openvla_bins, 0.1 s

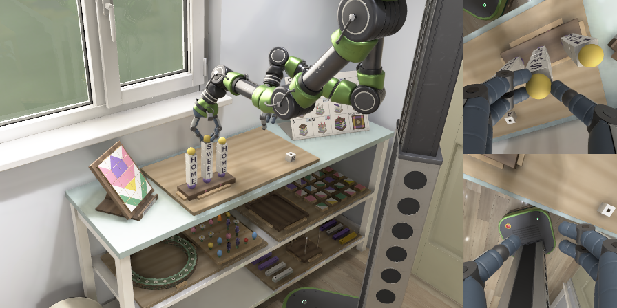R 135 -118 1832, -3 87 49, 41 -44 80, 43, tips 0 -31 145, 12 29 147, -12 29 146. L -90 -63 1801, 1 87 49, -99 9 -14, 20, tips 0 19 144, 12 -18 146, -12 -18 146. Base. Camera 1075, 3 -87 -49

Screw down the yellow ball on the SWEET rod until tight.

128 128 128 128 128 128 88 128 128 128 128 128 128 128 128 128 128 127 128 128 129 129 49 128 129 128 128 127 128 128 127 128 128 128 128
